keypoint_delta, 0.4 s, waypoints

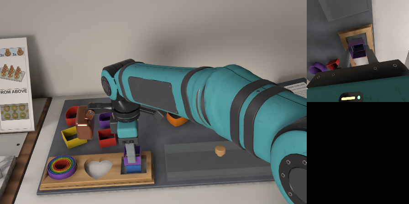R -95 657 725, 0 100 0, 3 0 -100, 43. Camera 734, -3 57 82, 100 6 0

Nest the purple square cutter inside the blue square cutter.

R499506501501500490501500508
